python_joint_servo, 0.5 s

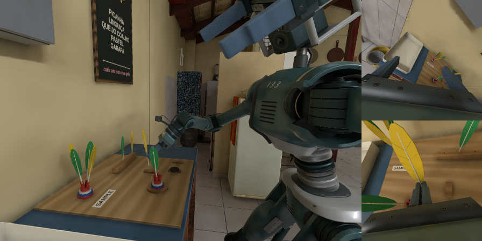R joints 53 33 -65 111 29 -72 -126, 537 -68 124, 66 24 -71, 28 -96 -6, 3. L joints 87 111 -29 133 108 -80 -124, 302 377 467, 82 -3 -57, 22 -91 36, 110. Torso joints 375. Base. Camera 314 648 396, 13 -98 -16, -99 -14 3
right.servo_j([0.923, 0.579, -1.127, 1.935, 0.503, -1.257, -2.194])
right.gripper.move(0.003)
left.servo_j([1.516, 1.945, -0.506, 2.328, 1.884, -1.399, -2.168])
left.gripper.move(0.110)
torso.move(0.375)
base.move(0.000, 0.000, 0.000)

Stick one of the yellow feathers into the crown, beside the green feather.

right.servo_j([0.927, 0.455, -1.171, 1.956, 0.467, -1.379, -2.109])
right.gripper.move(0.004)
left.servo_j([1.517, 1.946, -0.507, 2.328, 1.884, -1.398, -2.168])
